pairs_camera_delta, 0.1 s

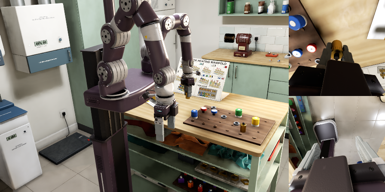R 83 136 974, 6 93 37, -48 35 -81, 94. L 294 -12 1708, 7 93 37, -33 -33 89, 29. Base. Camera 759, -6 -93 -37

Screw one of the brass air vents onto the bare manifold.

R: position x=+0 y=+0 z=+0 rotation rx=-0.1 ry=+0.0 rz=+0.0 | L: position x=-24 y=-21 z=+28 rotation rx=-0.3 ry=-8.5 rz=-2.9 grip=-29 | base forward=+0 left=+0 turn_left=+0.0
